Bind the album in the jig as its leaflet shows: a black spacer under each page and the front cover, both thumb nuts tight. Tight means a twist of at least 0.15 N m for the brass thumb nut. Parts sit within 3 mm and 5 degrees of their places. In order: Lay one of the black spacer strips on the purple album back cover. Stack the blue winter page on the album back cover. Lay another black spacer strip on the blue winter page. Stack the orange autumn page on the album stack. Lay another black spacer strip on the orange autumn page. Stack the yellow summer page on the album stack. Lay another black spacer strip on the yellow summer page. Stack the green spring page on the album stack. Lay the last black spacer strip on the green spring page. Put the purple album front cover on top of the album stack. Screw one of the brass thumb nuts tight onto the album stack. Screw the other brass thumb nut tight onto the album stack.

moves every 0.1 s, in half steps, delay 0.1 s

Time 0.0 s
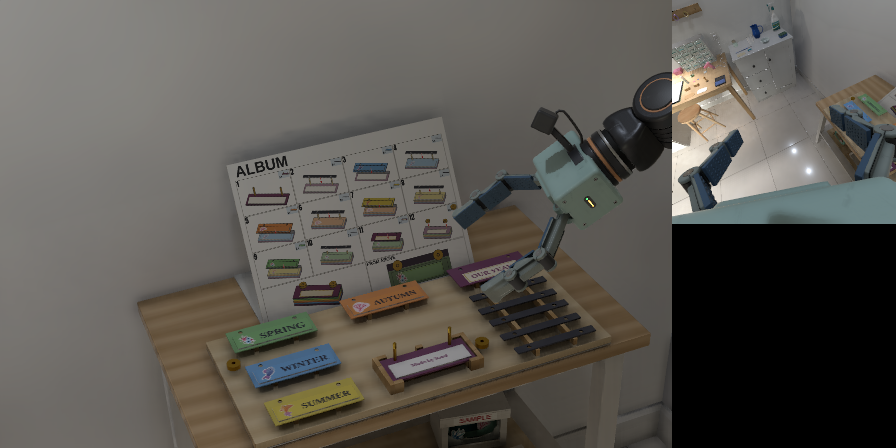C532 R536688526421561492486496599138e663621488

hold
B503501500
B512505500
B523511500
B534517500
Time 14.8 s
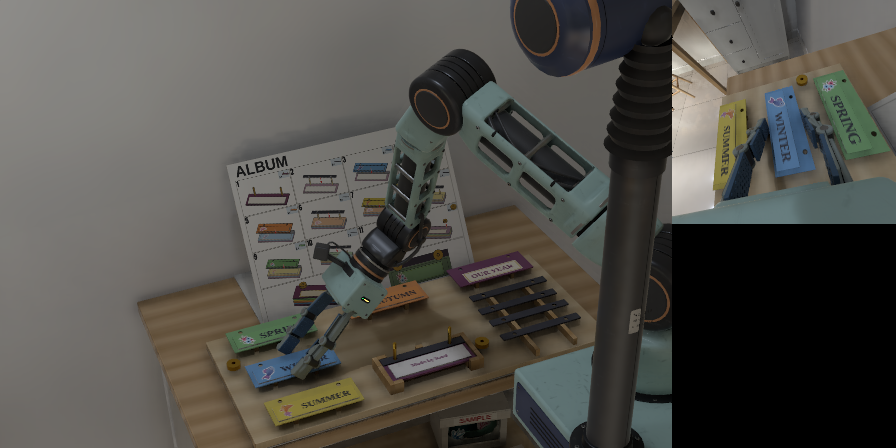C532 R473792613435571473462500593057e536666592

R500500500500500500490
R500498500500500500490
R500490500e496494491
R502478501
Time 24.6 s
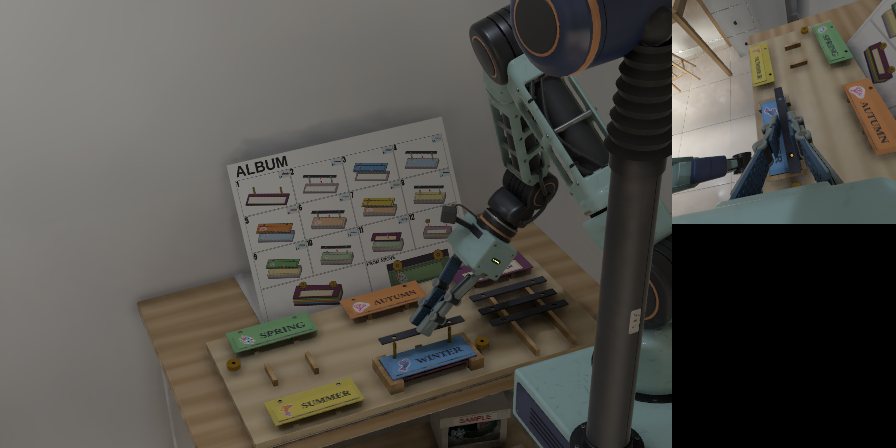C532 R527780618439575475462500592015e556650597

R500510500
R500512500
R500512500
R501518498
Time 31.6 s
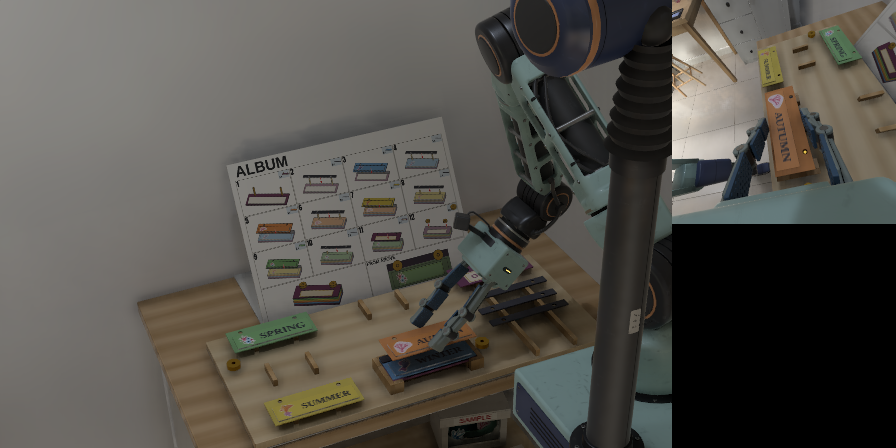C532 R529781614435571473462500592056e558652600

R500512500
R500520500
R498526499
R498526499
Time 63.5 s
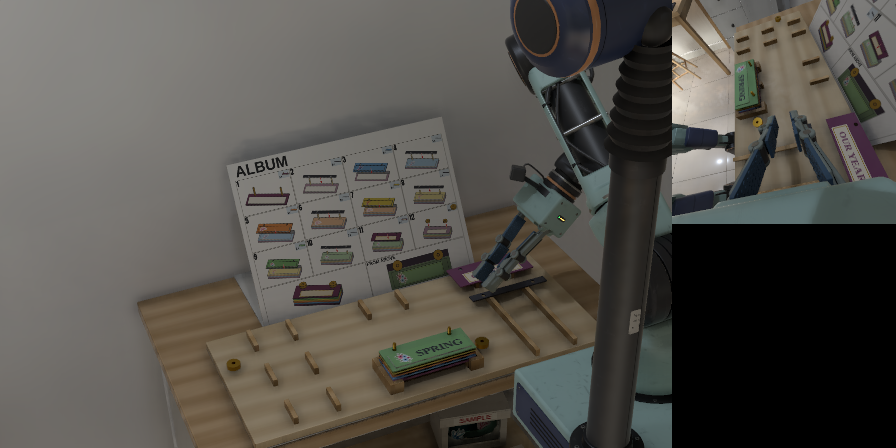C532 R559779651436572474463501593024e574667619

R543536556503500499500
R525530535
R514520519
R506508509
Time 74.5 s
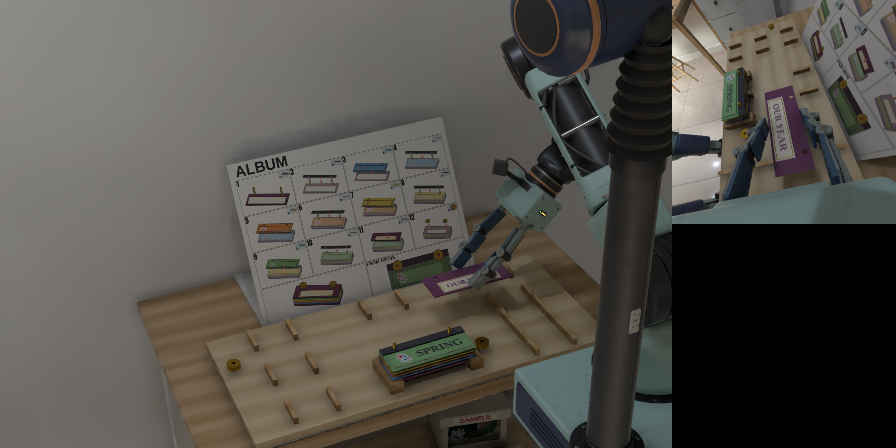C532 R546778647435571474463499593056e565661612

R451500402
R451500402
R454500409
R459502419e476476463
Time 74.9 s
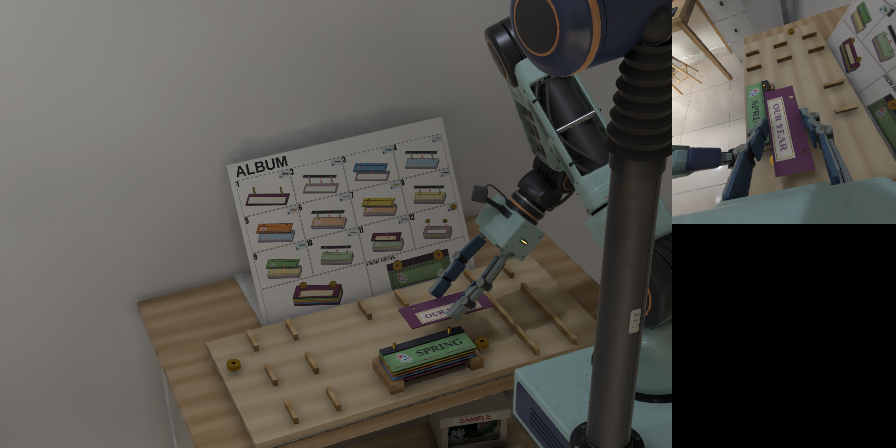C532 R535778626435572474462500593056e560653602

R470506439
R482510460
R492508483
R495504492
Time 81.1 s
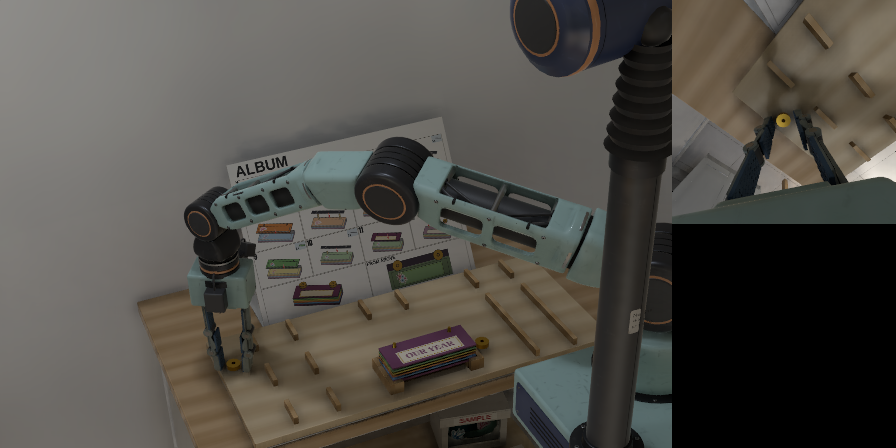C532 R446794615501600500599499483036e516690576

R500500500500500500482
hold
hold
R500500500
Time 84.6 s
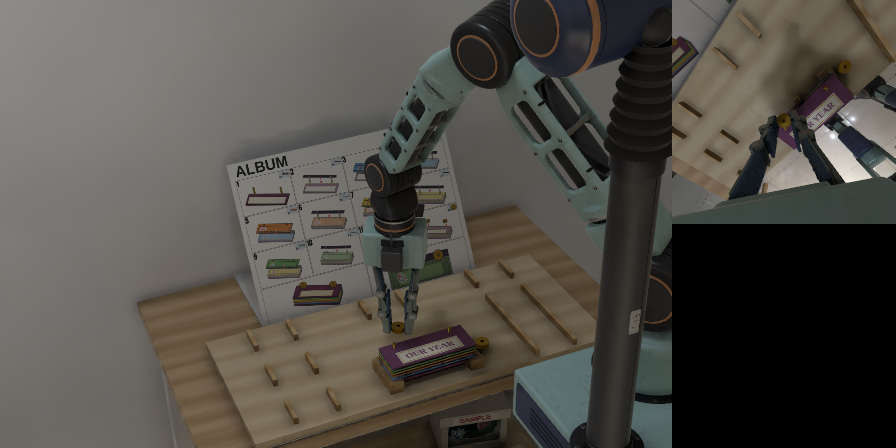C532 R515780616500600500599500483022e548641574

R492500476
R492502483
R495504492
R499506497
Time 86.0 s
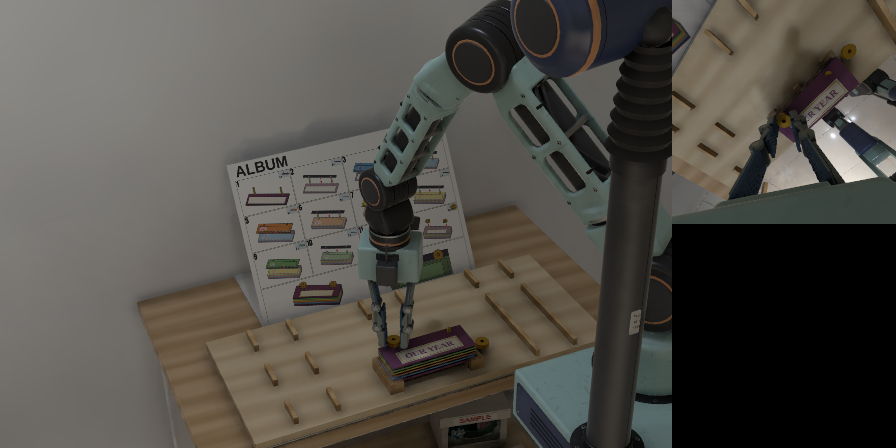C532 R513782612500600500599500483022e546641573

R500502500500566500500
R498500499500590500500
R497500501500604500500e473510468
R497502501501612498500
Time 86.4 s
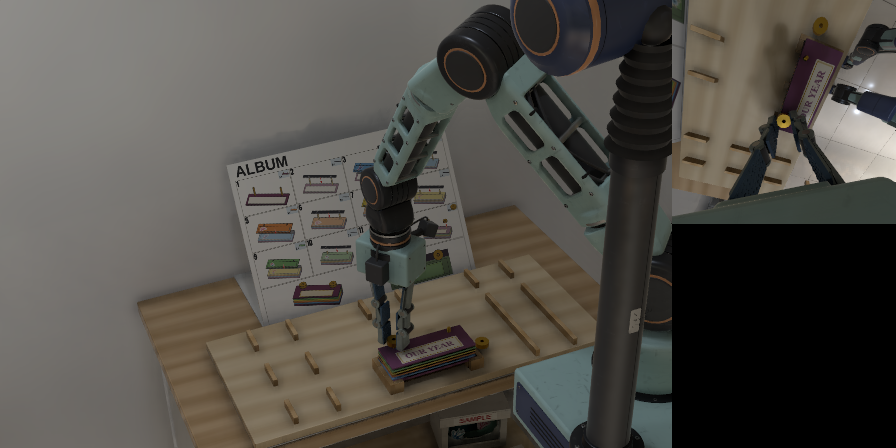C532 R513782613500600500570500429021e542642568

R497502501501612498500
R499500502501610498500
R499500502501606498500e474516467
R499500502503596499500
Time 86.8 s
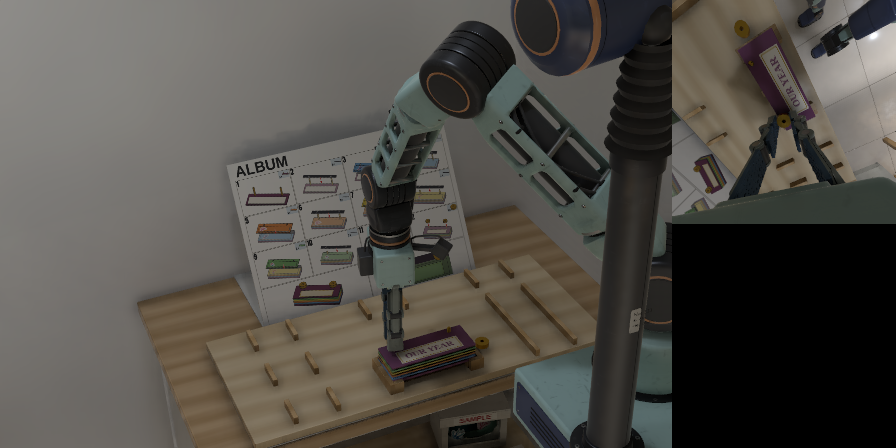C532 R513782613500600500494500400021e536645561

R499500502502578501500
R499500502500544500500
hold
hold
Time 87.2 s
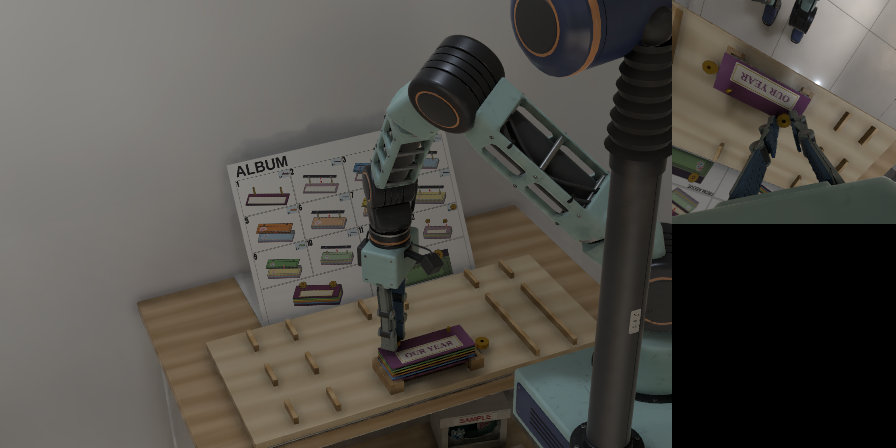C532 R513782613500600500458500409021e534647558

hold
hold
R500502500500532500500e488510485
R500502500500566500500
R500502500501590498500
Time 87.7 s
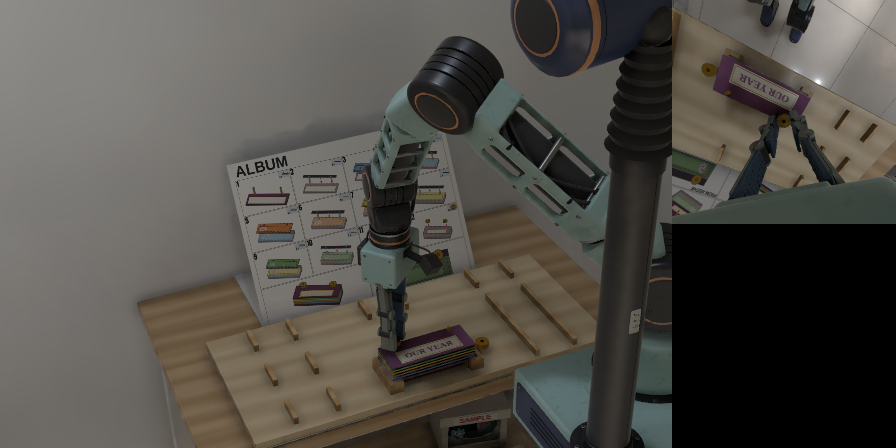C532 R513782613500600500438500422021e532649556

R502502501501604498500e473524468
R502502501501612498500
R502502501501610498500
R502502501501610498500e474530467
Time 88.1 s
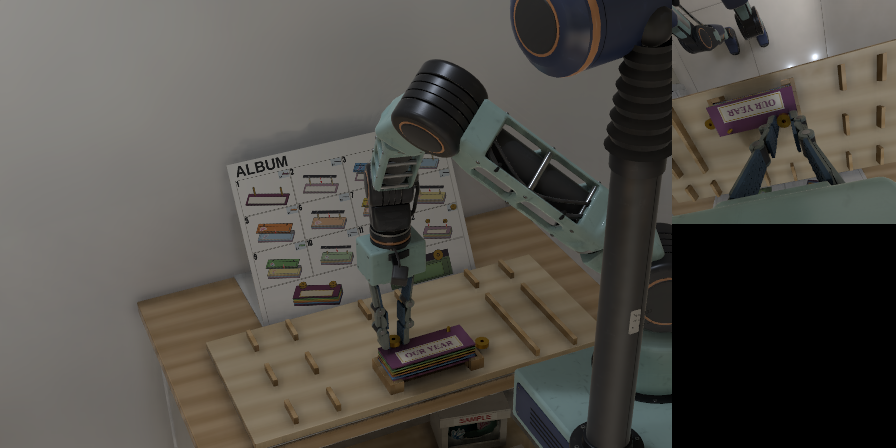C532 R513782613500600500402500480021e527653550

R502502501501610498500
R503502499501596498500
R503502499501578498500e482524477
R502502501501546498500
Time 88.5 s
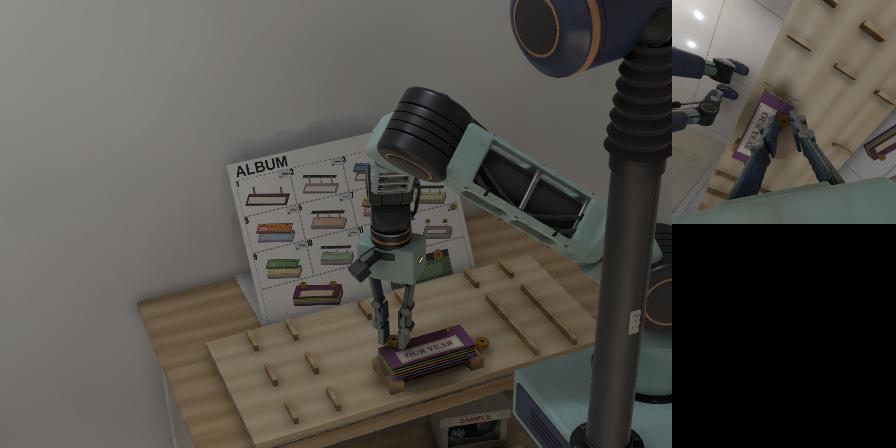C532 R513782613499600500415500553021e522659545

R500502500
hold
hold
R500502500500532500500
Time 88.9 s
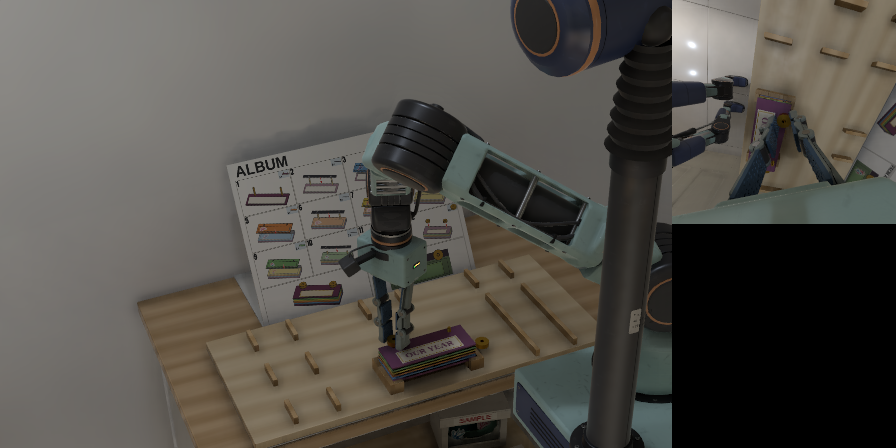C532 R513782613500600500423500564021e522660544

R500502500501566498500
R500502500501588498500e483528478
R501502498500602500500
R501502498500610500500e482534477
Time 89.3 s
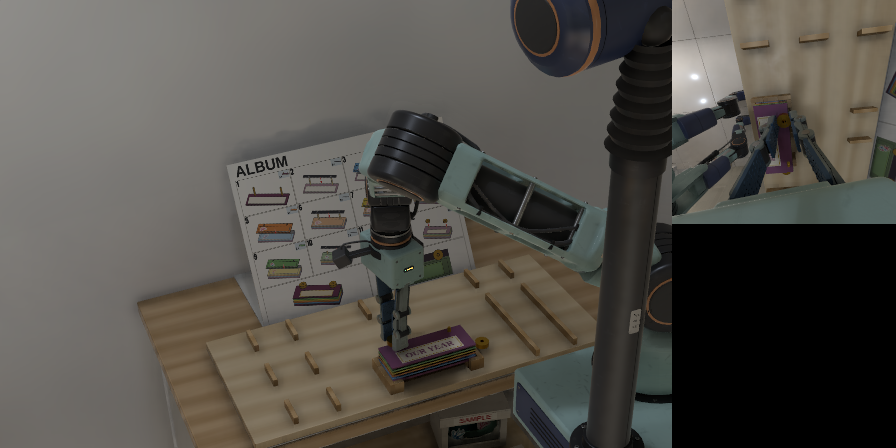C532 R514782613500600500465500594021e519664540

R499502497501610498500
R498502499501608498500
R498502499500610500500e486530484
R498502499500598500500
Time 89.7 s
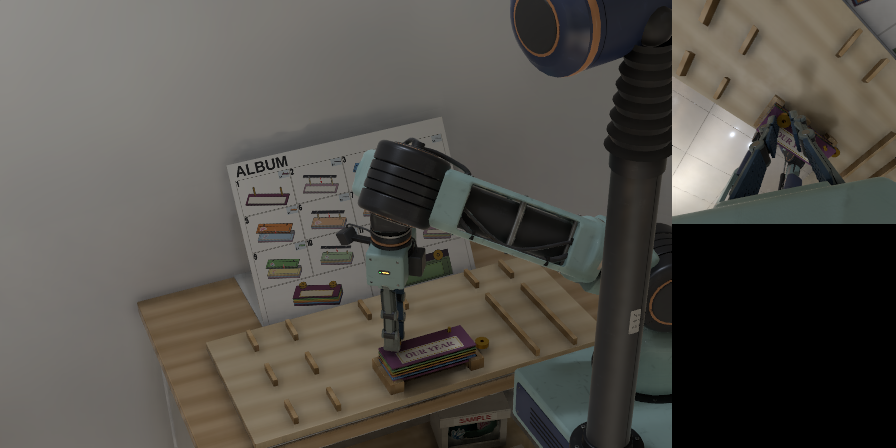C532 R514782613500600500554500584021e516671536

R498502499500580500500
R498502499500546500500
hold
hold
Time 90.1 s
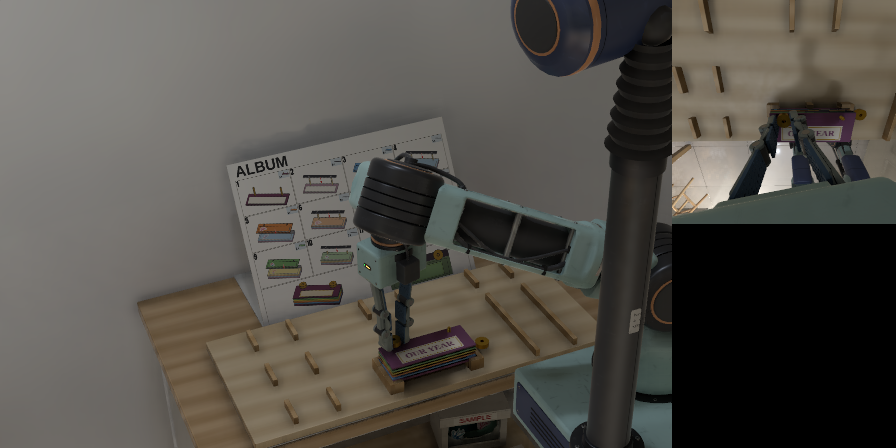C532 R513782613500600500582500558021e515673535

hold
R500502500500500500514
hold
hold
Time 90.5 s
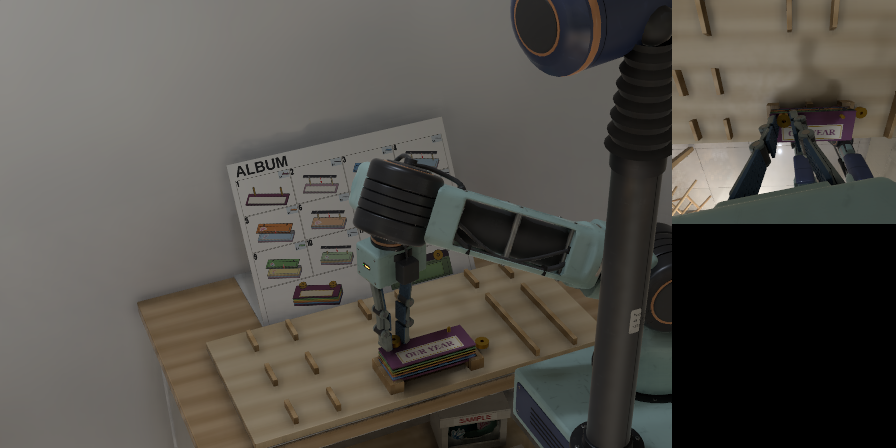C532 R513782612500600500582500558027e515673535

hold
hold
hold
R500498500500486500500e500502500
R500496500500460500500
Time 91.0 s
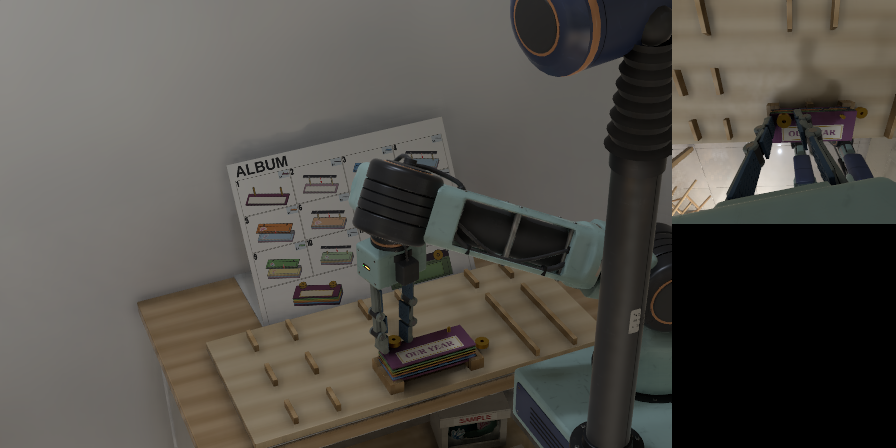C532 R513782613500600500579500561036e515673535

R500498500500432500500
R502500501500408500500e509478513
R502500501500396500500
R502500501500390500500e513474517
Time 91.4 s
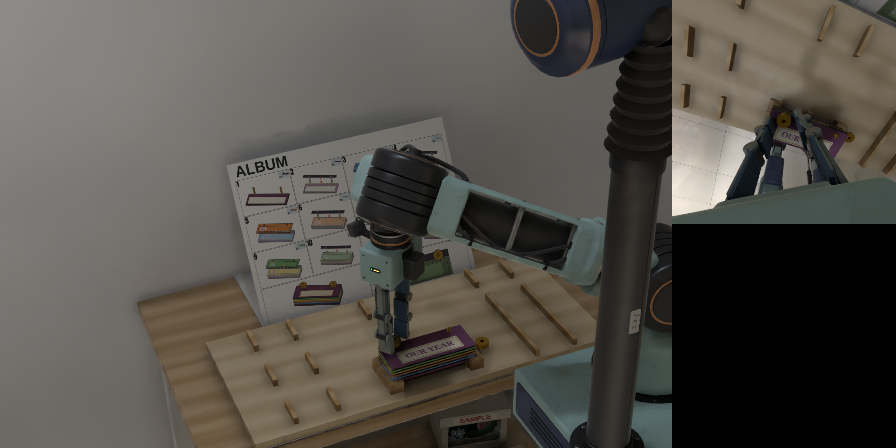C532 R513782613500600500537500593036e517668537

R499498502498388499500
R499500502498388499500e515472521
R499500502499390502500
R500500500499390502500e517470522
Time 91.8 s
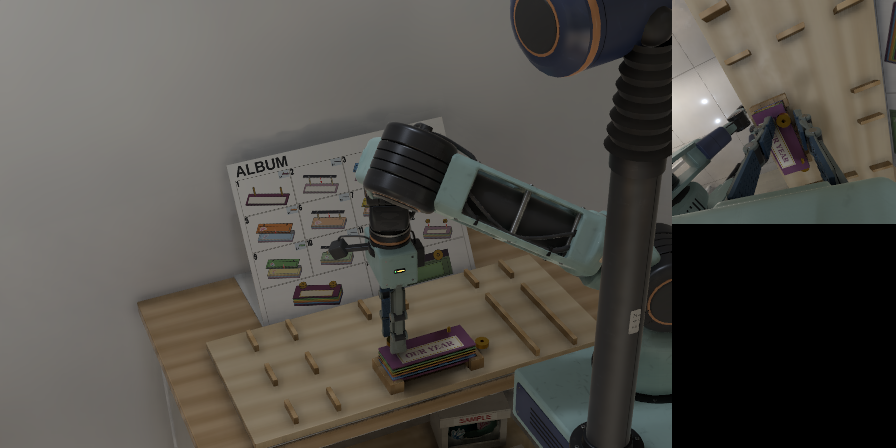C532 R513782613500600500455500589036e520662542

R500498500499390502500
R498500499500388500500
R499500502500390500500e520474525
R499500502500390500500
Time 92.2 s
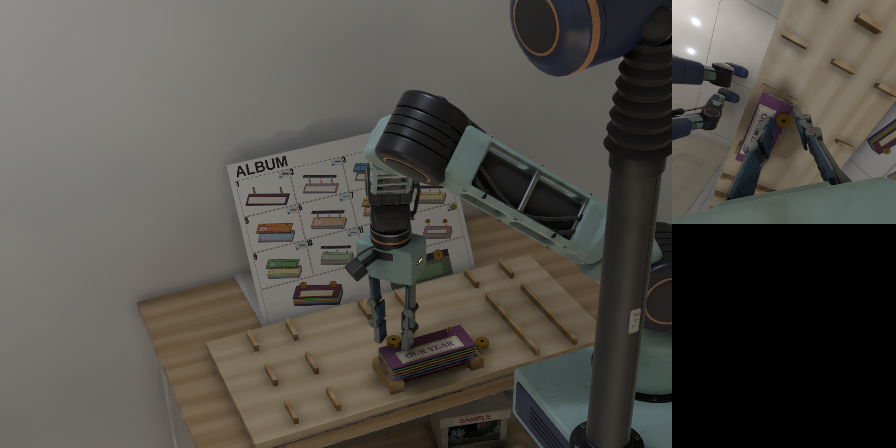C532 R513782613500600500404500527036e524656547

R500500500500388500500e523476527
R500498500499390502500
R498498499497392501500
R498500499500388500500e522478528
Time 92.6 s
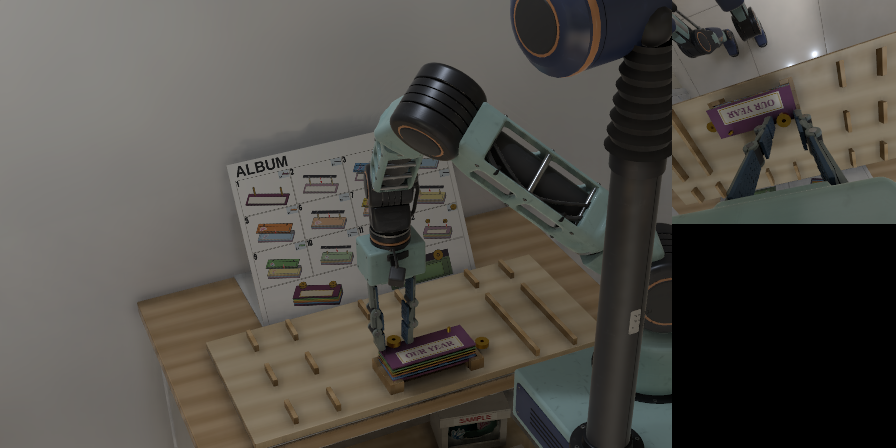C532 R513782613500600500421500438036e530650554

R498500499500388500500
R499500497500390500500
R500500500499390502500e526482530
R501500498497390501500
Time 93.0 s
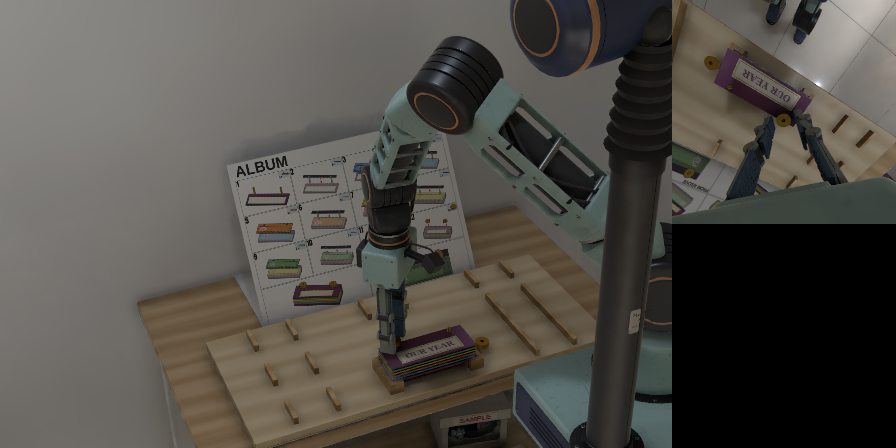C532 R513782613500600500483500401036e535646561

R499500497500388500500
R500500500500392500500
R501498498500390500500e525488528
R501500498499390502500
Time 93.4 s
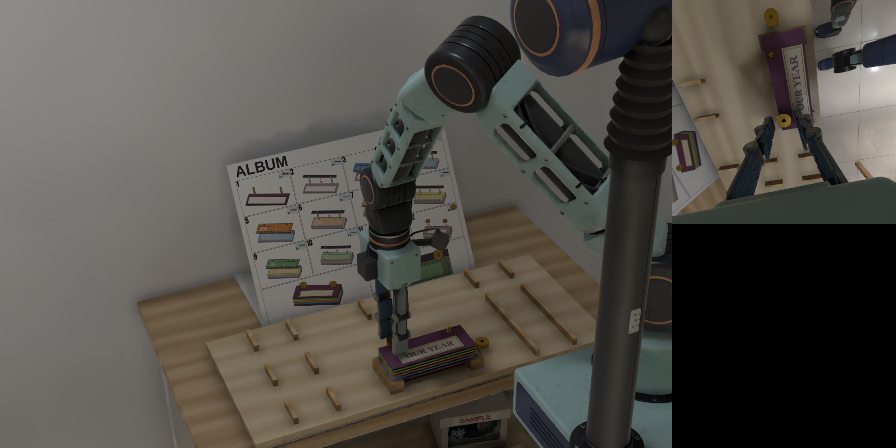C532 R513782613500600500562500422036e541643567

R501500498499400502500
R502500501500422500500e517496518
R500500500500448500500
R500500500500476500500
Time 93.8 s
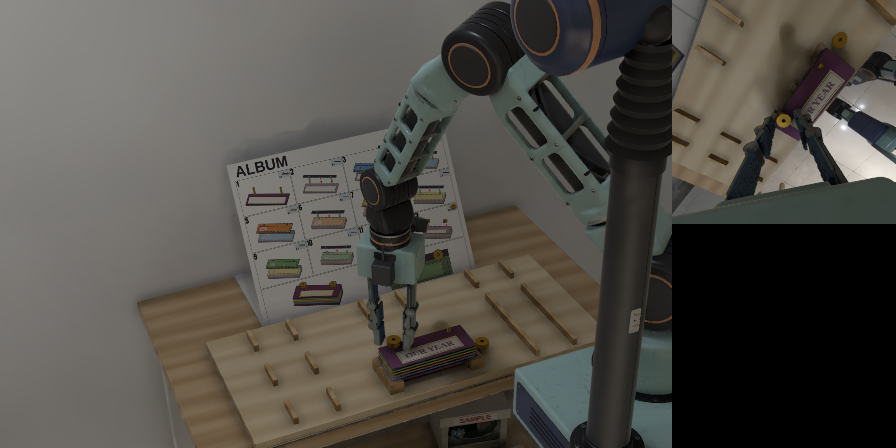C532 R513782612500600500598500478036e545641572

hold
hold
hold
R500500500500500500482
hold
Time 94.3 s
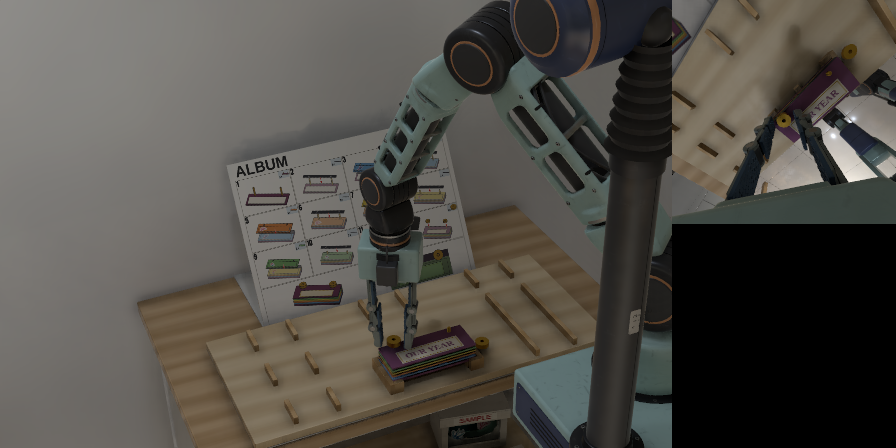C532 R513782613500600500599500483035e546641572

hold
hold
hold
R500500500500500500493
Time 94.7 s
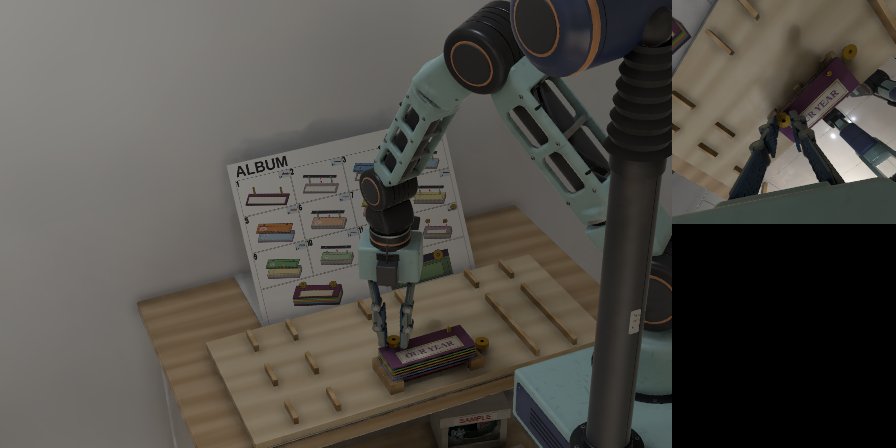C532 R513782613500600500599500484022e546641572

R500500500500514500504
R500502500500540500500
R500502500500568500500
R498502499500592500500e472510473
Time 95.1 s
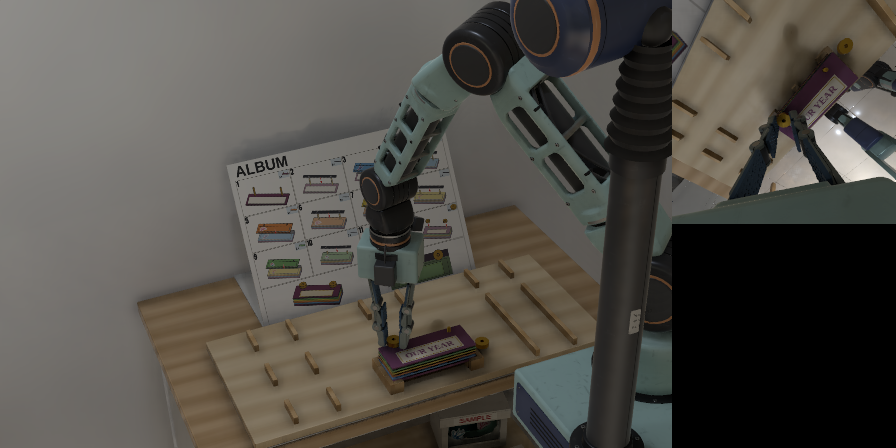C532 R513782613500600500593500464021e544642571

R498502499500608500500
R500502500501610498500
R500502500501608498500
R499502502501610498500e469518466
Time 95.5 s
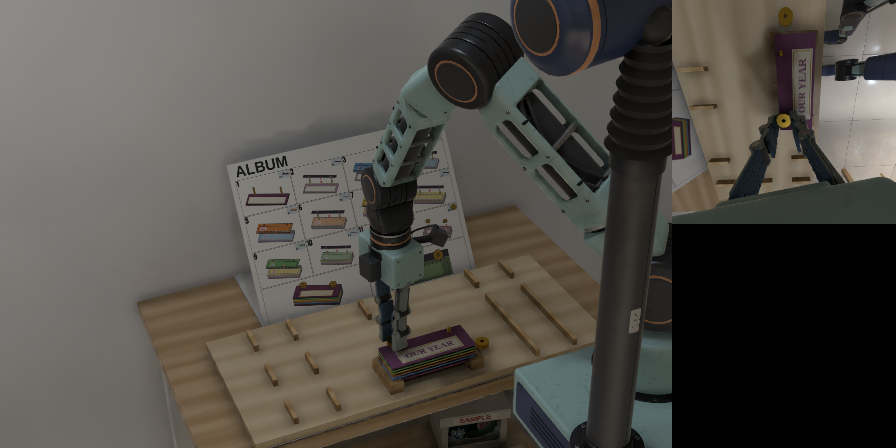C532 R513782613500600500539500408021e538644564

R499502502501610498500
R499502502501612498500e469522464
R500502500500608500500
R500502500501610498500e471524467
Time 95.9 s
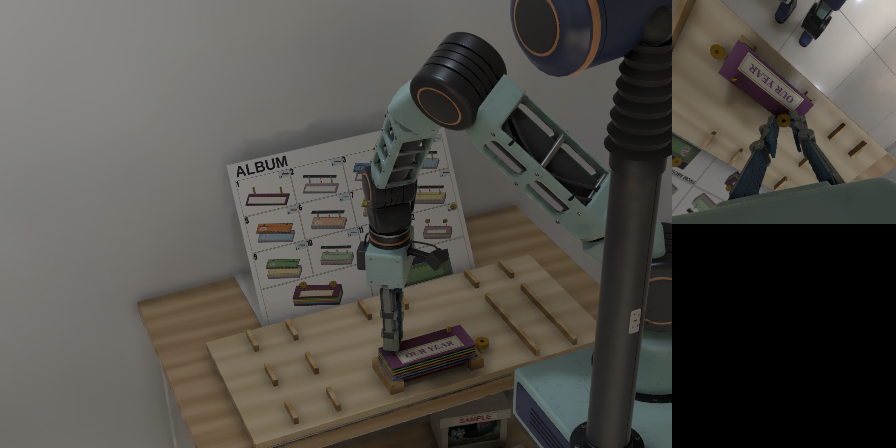C532 R513782613500600500458500409021e532648557

R500502500501610498500
R502502501501610498500e471528467
R502502501500610500500
R502502501501612498500e473532468
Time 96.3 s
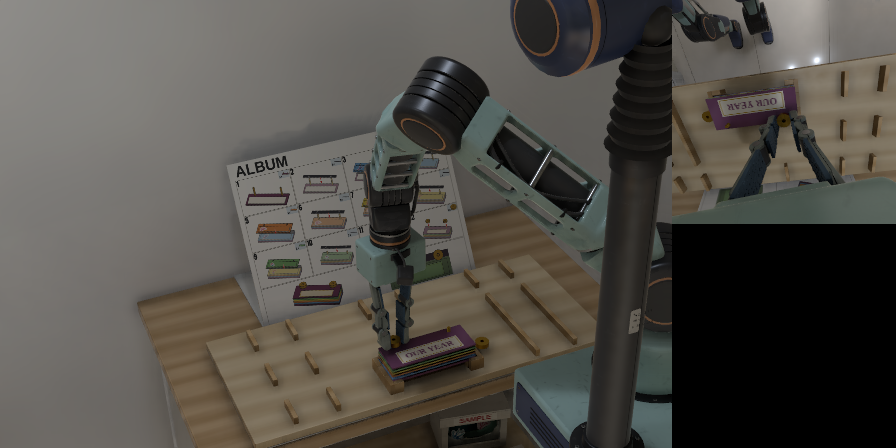C532 R513782613500600500405500470021e527653550

R500502500501610498500
R500502500501608498500e476532471
R500502500501612498500
R501502498501612498500e478534472
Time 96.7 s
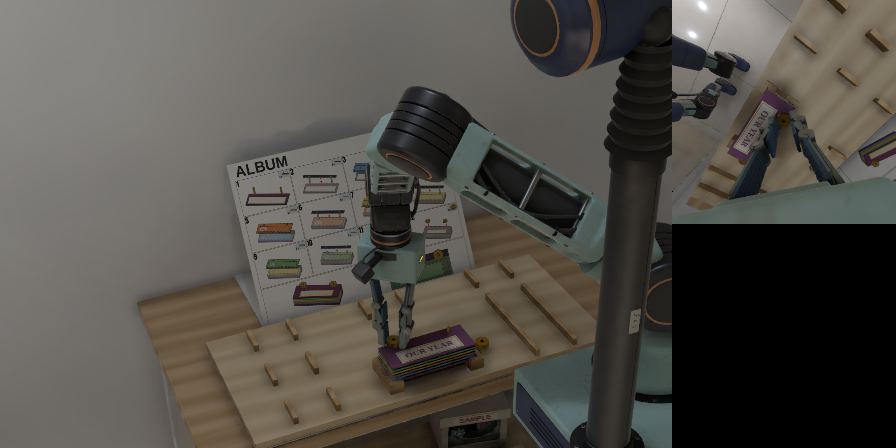C532 R513782613500600500414500551021e522660544

R501502498501612498500
R501502498501608498500
R500504500501608498500e482534479
R500504500501612498500
